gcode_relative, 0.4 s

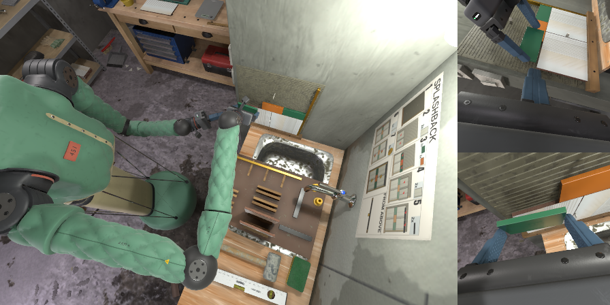R 797 155 225, 40 62 -67, 84 -54 0, 99. L 674 176 193, 99 11 12, 12 1 -99, 0. Base. Camera 735 -379 1053, -5 38 -93, 99 -12 -10

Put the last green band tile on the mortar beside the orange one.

T1 G91 G1 X12.0 Y20.3 Z-0.7 A0.0 B0.0 C0.0 S90.0
T2 G91 G1 X-0.3 Y0.8 Z0.1
